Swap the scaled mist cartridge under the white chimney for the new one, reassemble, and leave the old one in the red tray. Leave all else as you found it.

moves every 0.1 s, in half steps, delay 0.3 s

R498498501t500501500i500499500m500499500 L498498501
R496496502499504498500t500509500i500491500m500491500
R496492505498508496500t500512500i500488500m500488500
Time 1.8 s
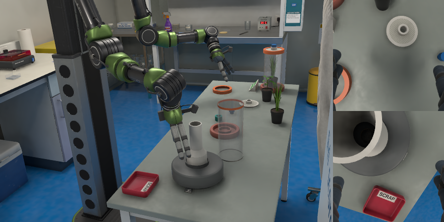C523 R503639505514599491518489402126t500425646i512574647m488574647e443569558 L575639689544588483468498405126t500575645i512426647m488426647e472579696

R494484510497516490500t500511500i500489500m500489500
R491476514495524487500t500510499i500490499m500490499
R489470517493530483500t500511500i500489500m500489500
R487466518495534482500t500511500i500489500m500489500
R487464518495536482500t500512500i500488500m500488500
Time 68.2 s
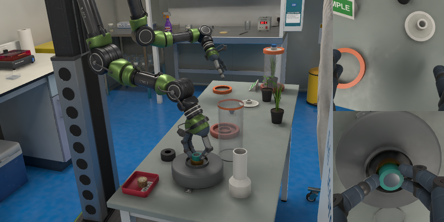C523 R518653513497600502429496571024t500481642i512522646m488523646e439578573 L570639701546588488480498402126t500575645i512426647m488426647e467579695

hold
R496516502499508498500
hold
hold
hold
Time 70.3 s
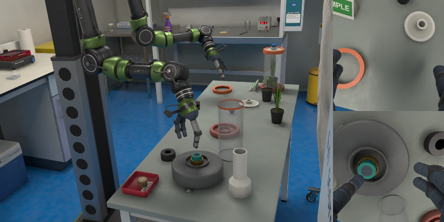C523 R510642525498600502453498588070t500456645i512544646m488543646e430580581 L570639701546588489480498402126t500575645i512426647m488426647e467579695

R443564577499526498500
R458574554499522498500
R477568530500516500500
R490554515500512500500
R496530505
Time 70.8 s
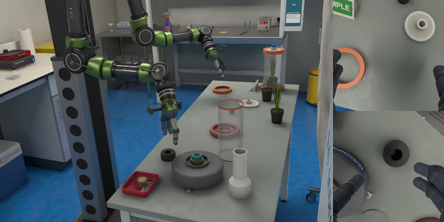C523 R496651546500600500471500596071t500455645i512544646m488543646e411580589 L570639701546588488480498402126t500575645i512426647m488426647e467579695

hold
R498502501
hold
hold
R493508495500496500500
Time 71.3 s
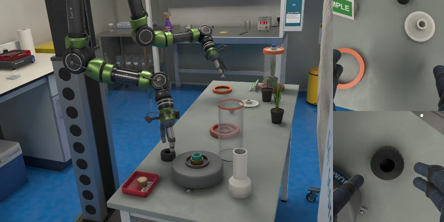C523 R494660549500600499477501597071t500455645i512544646m488543646e410579589 L570639701546588488480498402126t500575645i512426647m488426647e467579695

R488516490500492500500
R486530491502492499500
R490538494t500505500i500496500m500495500
R494538497i500495500
R496530497t500505500i500495500m500495500
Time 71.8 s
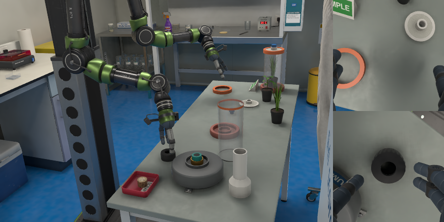C523 R493662548500600500475500597071t500455645i512544646m488543646e410579589 L570639701546588488480498402126t500575645i512426647m488426647e467579695

R499518498t500505500i500495500m500495500
Rt500505500i500495500m500495500
Rt500505500i500495500m500495500
Rt500505500i500495500m500495500
Rt500505500i500495500m500495500
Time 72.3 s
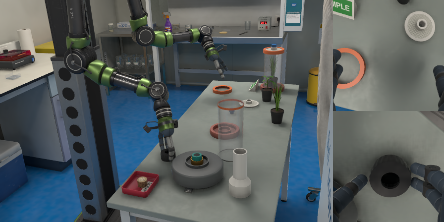C523 R492669547500600500473500596059t500461645i512538646m488537646e411580589 L570639701546588488480498402126t500575645i512426647m488426647e467579695

Rt500499500i500495500m500501500
Rt500508498i500494499m500494499
R498498501t500518496i500488498m500487498
R498486501t500526492i500483496m500481496
R498470501t500524493i500482496
R497446499t500524493i500480495m500480495
R499426498500498500500
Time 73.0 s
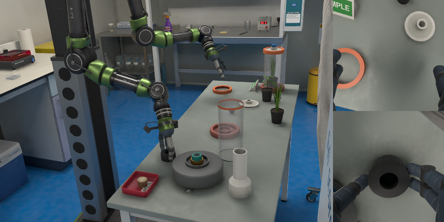C523 R492669547500600500473500596051t500466645i512533647m488534646e411580589 L570639701546588488480498402126t500575645i512426647m488426647e467579695

R504408491500496500500m500480496
R513402482500492500500
R532414458500486500500
R550434435500478500500
R563458417500474500500
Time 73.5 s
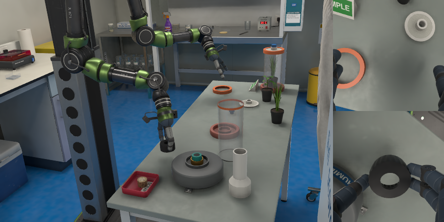C523 R492656547500600500472500596049t500467644i512533646m488534646e408579590 L570639701546588488480498402126t500575645i512426647m488426647e467579695

R570476409500472500500
R571490406498470501500
R569498407497470499500
R560504416499470498500
R550506428499474498500
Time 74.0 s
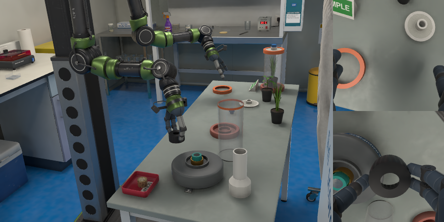C523 R503643533500600500458500591049t500467644i512533646m488534646e419580587 L570639701546588488480498402126t500575645i512426647m488426647e467579695

R537512449499480498500
R523514467499486498500
R510510485
hold
hold
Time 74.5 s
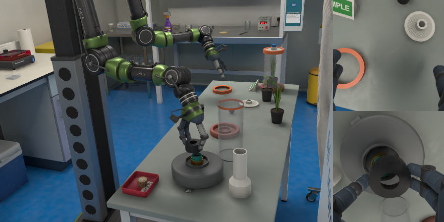C523 R517644516500600500440500580049t500467644i512533646m488534646e434579577 L570639701546588489480498402126t500575645i512426647m488426647e467579695

hold
R498510501
R497522499
R497528499498498501500
R497528499
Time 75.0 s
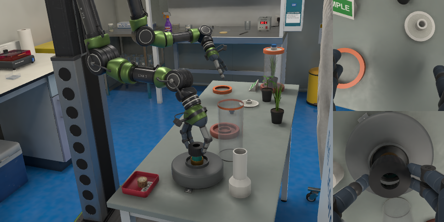C523 R518645514500600500437500578049t500467644i512533646m488534646e436579576 L570639701546588488480498402126t500575645i512426647m488426647e467579695

R498524501
R498520501
R498512501
hold
hold
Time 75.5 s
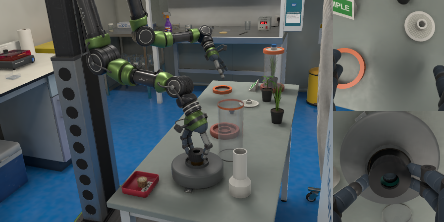C523 R518651514500600499436500577049t500467644i512534646m488534646e437579575 L570639701546588489480498402126t500575645i512426647m488426647e467579695

hold
R498504501500538500500t500527492i500477494m500477494
R498504501499576498500t500531490i500474493m500473493
R498504501499608498500t500532489i500473492m500473492
R500504500499622498500
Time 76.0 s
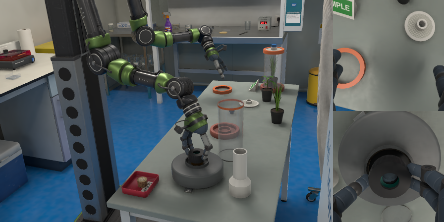C523 R518652514499600500437500578049t500467644i512533646m488533646e437579575 L570639701546588488480498402126t500575645i512426647m488426647e467579695

R500504500497630499500
R502504499497634499500
R502504499498634501500
R502504499498634501500
R504504498498634501500
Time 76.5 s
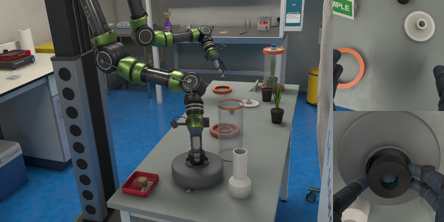C523 R518652513500600501516499599048t500467644i512533646m488533646e446576572 L570639701546588488480498402126t500575645i512426647m488426647e467579695

R503504496498634501500
R503502496500634500500
R503502496500634500500
R502502495500634500500
R502502495502634499500
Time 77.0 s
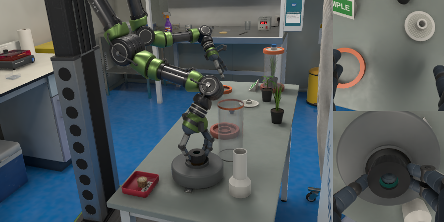C523 R518652514501600499593499538048t500467644i512532646m488532646e462568562 L570639701546588488480498402126t500575645i512426647m488426647e467579695

R502502495502634499500i500476494m500476494
R500502496502634499500
R500502496502634499500
R500502496502634499500
R500502496501634497500
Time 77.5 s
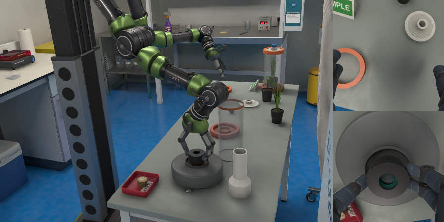C523 R518652514500600499581499441048t500465644i512531646m488531646e469560551 L570639701546588488480498402126t500575645i512426647m488426647e467579695

R500504496499634498500
R500504496501634497500
R500504496501634497500
R498502496501634497500
R499502498499634498500
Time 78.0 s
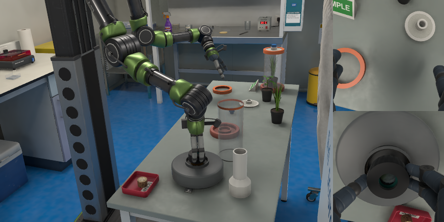C523 R518652514499600499493499400048t500466644i512531646m488531646e459566551 L570639701546588488480498402126t500575645i512426647m488426647e467579695

R499504498499634498500
R499504498499634498500
R499504498498632496500
R499504498498628496500
R499502498498608496500t500519495i500486497m500486497
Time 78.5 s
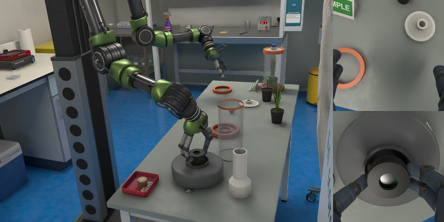C523 R518653514499600500411499454048t500466644i512531646m488532646e444575563 L570639701546588488480498402126t500575645i512426647m488426647e467579695

R499502498498570496500t500502500i500498500m500498500
R499502498499534498500t500498500i500501500m500501500
Rt500497500i500502500m500502500
Rt500496500i500503500m500502500
R499502498499502498500t500493500i500507500m500506500
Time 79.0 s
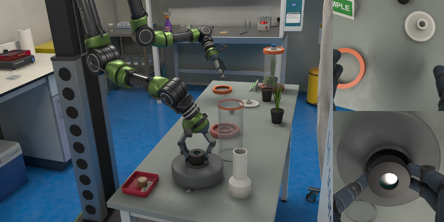C523 R518653514500600500405500530051t500465645i512533646m488533646e437579573 L570639701546588488480498402126t500575645i512426647m488426647e467579695

Rt500495500i500507500m500507500
Rt500497500i500505500m500507500
Rt500499501m500503500
hold
Rm500499500
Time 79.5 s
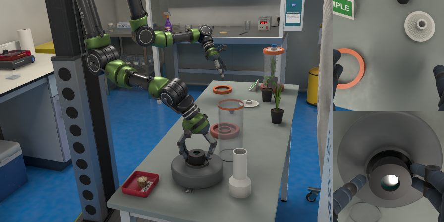C523 R518653513500600500406500533064t500459645i512540646m488540646e436579574 L570639701546588489480498402126t500575645i512426647m488426647e467579695

R496500502
hold
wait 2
R496498502501462502500
R496498502501422502500
R499498498500392500500
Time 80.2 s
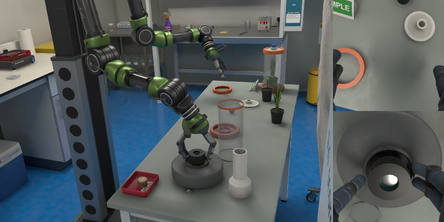C523 R518653514500600499406500533066t500458646i512541646m488541646e436579574 L570639701546588489480498402126t500575645i512426647m488426647e467579695

R501498497501380497500
R501498497501376497500
R500498500502374499500
R500498500500374500500
R500496500500374500500
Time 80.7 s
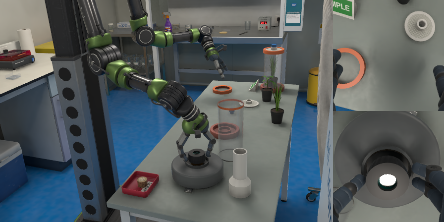C523 R517653514499600499402499478066t500458646i512541646m488541646e440577568 L570639701546588488480498402126t500575645i512426647m488426647e467579695

R500496500500374500500
R498496501501374502500
R498498501501376502500
R499498503501376502500
R499498503501376502500
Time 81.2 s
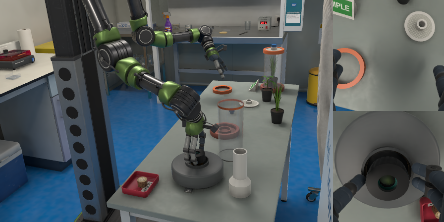C523 R518653513500600499463499407066t500458646i512541646m488541646e452571556 L570639701546588489480498402126t500575645i512426647m488426647e467579695

R499496503501374502500
R499496503501374502500
R497496504501374502500
R497498504501376502500
R496498502499376503500
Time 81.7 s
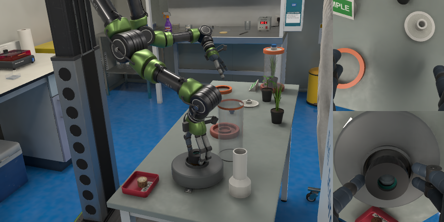C523 R518653513501600499555499417066t500458646i512541646m488541646e466562549 L570639701546588489480498402126t500575645i512426647m488426647e467579695

R498498501498376501500
R496498502498374501500
R496498502500374500500
R496498502498374501500
R496498502498376501500
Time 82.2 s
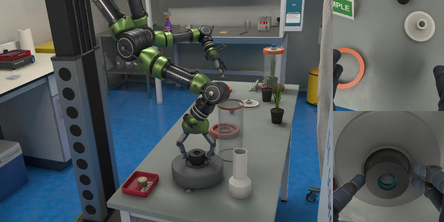C523 R518653513500600500600500498066t500458646i512541646m488541646e468563556 L570639701546588489480498402126t500575645i512426647m488426647e467579695

R496498502498376501500
R496498500498376501500
R496500500500374500500t500502500i500497500m500497500
R496500500500372500500t500505500i500495500m500495500
R497498499499372498500
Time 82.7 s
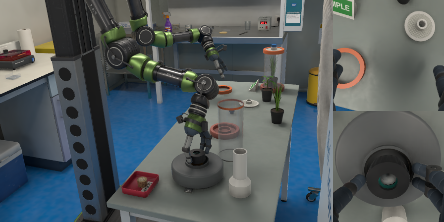C523 R518653514500600500558500581066t500458646i512541646m488541646e455573567 L570639701546588489480498402126t500575645i512426647m488426647e467579695

R497498499497406499500t500505500i500495500m500495500
R499498498496450497500t500505500i500495500m500495500
Rt500505500i500495500m500495500
R498500501500500500500t500505500i500495500m500495500
R498500501502538499500t500504499i500497500m500497500
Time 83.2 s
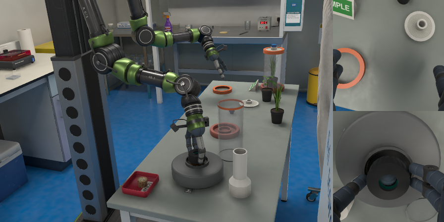C523 R518653514499600500469500595057t500462646i512536646m488537646e440578574 L570639701546588488480498402126t500575645i512426647m488426647e467579695

R498500501502582499500t500517496i500488498m500488498
R498500501500618500500t500529490i500479495m500479495
R498500501500632500500t500534487i500475493m500475493
R500498500498636501500t500534487i500474492m500474492
R500498500498636501500
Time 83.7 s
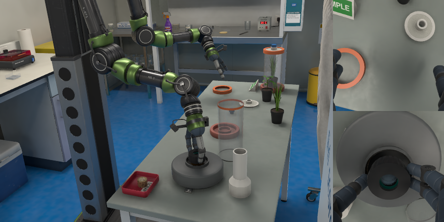C523 R518653514500600500482500598051t500465645i512533646m488533646e442578574 L570639701546588488480498402126t500575645i512426647m488426647e467579695

R501498502498636501500
R500498500500636500500m500474493
R500498500501636502500
R500498500501636502500
R502496499501636502500
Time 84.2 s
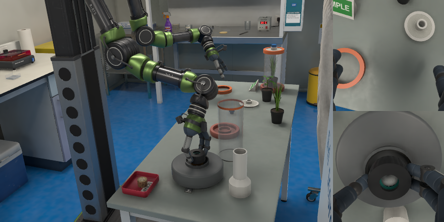C523 R517653514501600500574499567048t500467645i512532646m488533646e458571565 L570639701546588488480498402126t500575645i512426647m488426647e467579695

R502496499501636502500
R501496497502636499500
R499498498502636499500
R499498498502636499500
R499498498502636499500
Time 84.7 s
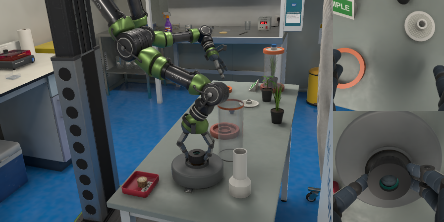C523 R518653514500600499595499470048t500467645i512532646m488532646e469562553 L570639701546588488480498402126t500575645i512426647m488426647e467579695

R499498498502638499500
R498498496502638499500
R498498496501636497500
R499498498501636497500
R499496498501636497500
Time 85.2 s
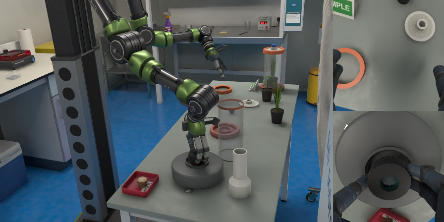C523 R518654514500600499523499403048t500467645i512532646m488532646e462564550 L570639701546588488480498402126t500575645i512426647m488426647e467579695

R497498499501638497500
R496498497499638498500
R496498497499636498500
R497498499498632496500
R496498500498626496500
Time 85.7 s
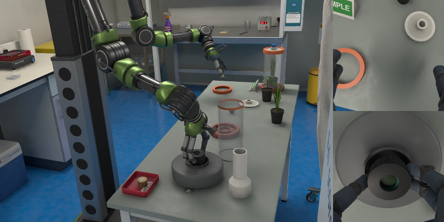C523 R518654514499600500428499431048t500467645i512532646m488532646e447574561 L570639701546588488480498402126t500575645i512426647m488426647e467579695

R496496500498602496500t500517495i500487497m500486497
R497496499498564496500t500501500i500499500m500500501
R497496499499530498500t500499500i500502500m500502500
Rt500498500i500503500m500503500
Rt500497500i500504500m500503500
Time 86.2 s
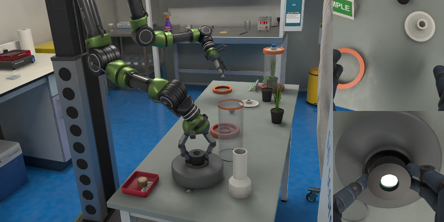C523 R518654514499600500402499520048t500467645i512532646m488532646e437578572 L570639701546588489480498402126t500575645i512426647m488426647e467579695

Rt500494500i500507500m500507500
Rt500494500m500506500
R498500501t500496500
hold
hold
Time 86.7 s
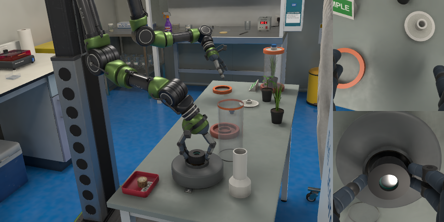C523 R518653513500600500406500533057t500462645i512536646m488536647e436579573 L570639701546588488480498402126t500575645i512426647m488426647e467579695

hold
R498500501
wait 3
R498498501500462500500
R498498501500422500500
R500498500500392500500
R501498497499382498500
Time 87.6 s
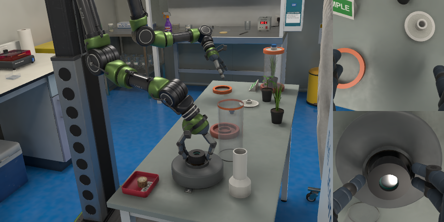C523 R518654514500600500406500533065t500458645i512541646m488541646e436579574 L570639701546588489480498402126t500575645i512426647m488426647e467579695

R501498497501376497500
R499498498502374499500
R500496500502374499500
R498496501500374500500
R498496501500376500500
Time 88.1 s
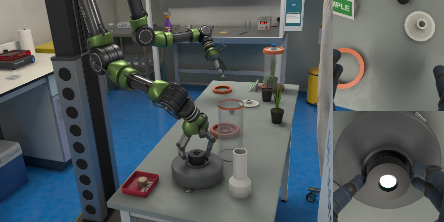C523 R518654514499600499408499460065t500458645i512541646m488541646e442576566 L570639701546588488480498402126t500575645i512426647m488426647e467579695

R498498501501376502500
R499498503501376502500
R501498502501374502500
R499496503501374502500
R499496503501374502500
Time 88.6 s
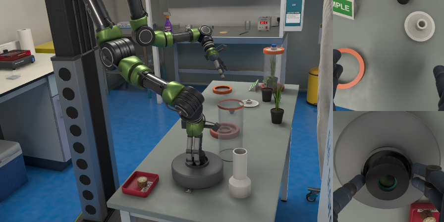C523 R518654513500600499481499402065t500458645i512541646m488541646e455569553 L570639701546588489480498402126t500575645i512426647m488426647e467579695

R497496504501376502500
R497498504501376502500
R499498503501376502500
R498498501500374500500
R498498501498374501500
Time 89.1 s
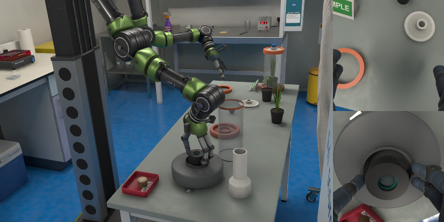C523 R518654513501600499570499429065t500458645i512541646m488541646e468560549 L570639701546588489480498402126t500575645i512426647m488426647e467579695

R496498502498374501500
R496498502498376501500
R496498502498376501500
R496498502498376501500
R496498502498374501500
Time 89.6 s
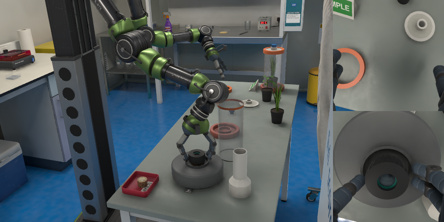C523 R518654514501600500598499517065t500458645i512541646m488541646e466565558 L570639701546588489480498402126t500575645i512426647m488426647e467579695

R496498500498374501500
R496498500498374501500t500503500i500497500m500497500
R496498500500372500500t500505500i500495500m500495500
R496498502499372498500
R497498499499406498500t500505500i500495500m500495500
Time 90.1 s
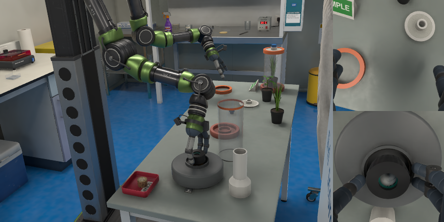C523 R518654514500600500541500591065t500458645i512541646m488541646e452574569 L570639701546588488480498402126t500575645i512426647m488426647e467579695

R499498498496450497500t500505500i500495500m500495500
R499498498499484498500t500500501i500495500m500495500
R498500501500500500500i500500501m500495500
R498500501500538500500t500509499i500494499m500494499
R498500501500584500500t500523494i500484497m500484497
